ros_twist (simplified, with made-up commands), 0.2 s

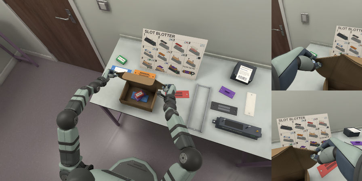R 689 -90 179, 43 67 -60, 84 -54 0, 0, tips 12 31 104, 15 41 105, 6 37 54, -8 34 49. L 686 222 174, 46 -66 -59, -82 -58 1, 0, tips 11 -36 104, 14 -45 106, 5 -37 55, -8 -34 50. Base. Camera 219 -181 1184, 35 23 -91, 33 -94 -11

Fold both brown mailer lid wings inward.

right_twist: {linear: {x: -0.044, y: 0.015, z: -0.003}, angular: {x: 0.01, y: 0.03, z: -0.72}}
right_gripper: {position: 0.000}
right_thumb: {thumb_x: 0.001, thumb_y: 0.006, thumb_z: -0.001}
right_index: {index_x: 0.000, index_y: 0.000, index_z: 0.000}
right_middle: {middle_x: 0.000, middle_y: 0.003, middle_z: -0.005}
right_ring: {ring_x: 0.000, ring_y: 0.003, ring_z: -0.007}
left_twist: {linear: {x: -0.044, y: -0.021, z: 0.002}, angular: {x: 0.02, y: 0.03, z: 0.69}}
left_gripper: {position: 0.000}
left_thumb: {thumb_x: 0.000, thumb_y: 0.000, thumb_z: 0.000}
left_index: {index_x: 0.000, index_y: 0.000, index_z: 0.000}
left_middle: {middle_x: 0.000, middle_y: 0.000, middle_z: -0.006}
left_ring: {ring_x: 0.000, ring_y: 0.000, ring_z: -0.005}
cmd_vel: {linear: {x: 0.000, y: 0.000}, angular: {z: 0.00}}
